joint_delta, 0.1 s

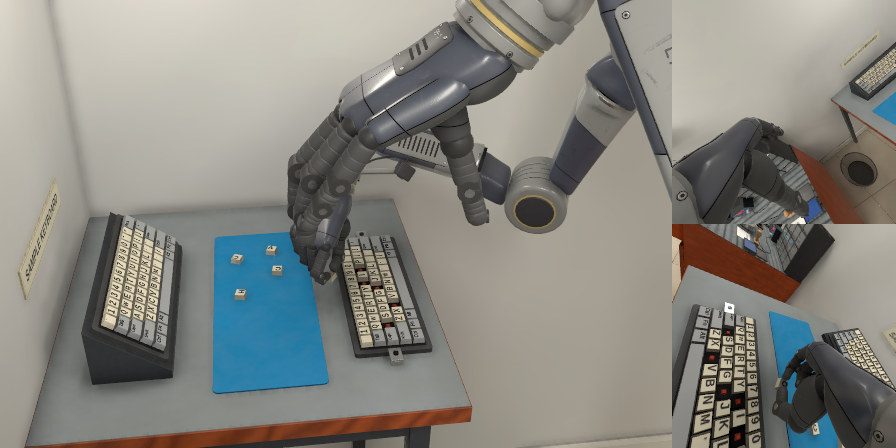R joints 34 28 -18 73 45 -92 -76, 502 -261 39, 1 0 -100, 45 89 0, 3, tips 18 33 106, 18 59 108, 6 44 63, -10 41 57, -22 41 52. L joints 54 94 -36 99 75 -115 35, 455 274 474, 0 0 -100, -100 0 0, 96, tips 15 12 123, 21 -106 124, 4 -106 125, -12 -107 122, -28 -104 102. Torso joints 675. Base. Camera 498 743 750, -1 -85 -52, -100 1 0

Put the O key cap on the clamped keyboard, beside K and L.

R543548476429532384306497t500506497i501493497m500501500r500501499l500501499 B500500500
